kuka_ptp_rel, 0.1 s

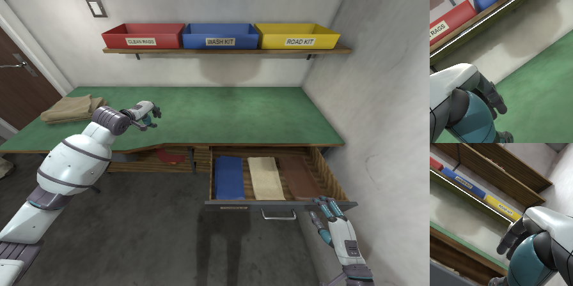R joints -34 28 15 131 50 23 -20, 383 -384 825, 84 0 -55, 55 -1 84, 43, tips 21 27 153, 30 90 154, 6 90 154. L joints 46 44 -17 112 31 -53 22, 791 305 924, 41 -7 -91, -90 15 -42, 32, tips 22 -32 153, 30 -84 155, 6 -84 154. Torso joints 449. Base. Head 0 49. Camera 210 -1 1403, 66 0 -75, 0 -100 0

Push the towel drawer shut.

R: PTP_REL {A1 0.13, A2 -0.12, A3 -2.92, A4 -1.66, A5 -2.71, A6 4.62, A7 0.45}
R: GRIP(42.4)
L: PTP_REL {A1 0.05, A2 -0.03, A3 -0.03, A4 -0.02, A5 -0.02, A6 -0.03, A7 -0.01}
L: GRIP(32.4)
